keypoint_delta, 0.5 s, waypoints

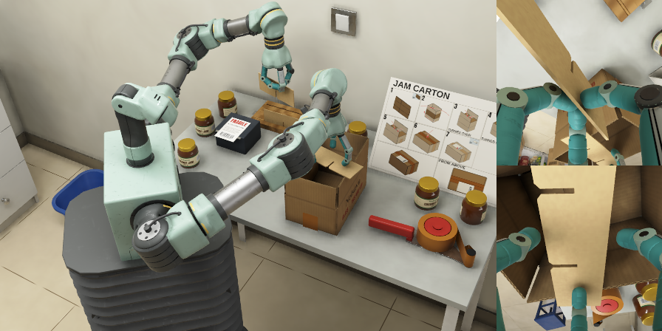R 152 1168 1376, 3 100 -3, 96 -2 27, 84, tips 0 -50 147, 42 25 147, -44 25 147. L 20 1116 1646, 7 99 -10, 74 2 68, 0, tips 0 10 132, 5 -5 132, -5 -5 131. Base. Camera 1380, -5 65 75, 100 7 0

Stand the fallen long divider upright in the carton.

R494474490536503510488495508t500513493i490494492m510494494 L500500500511500510488500489t500481484i478515475m522515475 B500500500
